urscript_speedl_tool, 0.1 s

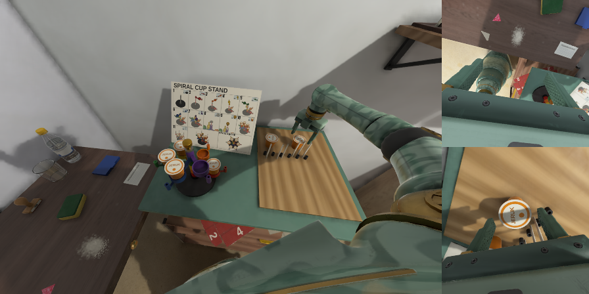R 385 491 507, 0 100 0, 60 0 -80, 76. L -472 229 72, 0 100 0, 11 0 99, 110. Base. Camera 576, 0 75 67, 100 0 0

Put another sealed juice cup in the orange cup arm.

speedl(in_tool([0.000, 0.000, 0.081, 0.00, 0.00, 0.00]), a=5) # right
rq_move(79) # right
speedl(in_tool([0.000, 0.000, 0.000, 0.00, 0.00, 0.00]), a=5) # left
rq_move(0) # left
set_base([0.000, 0.000, 0.00])
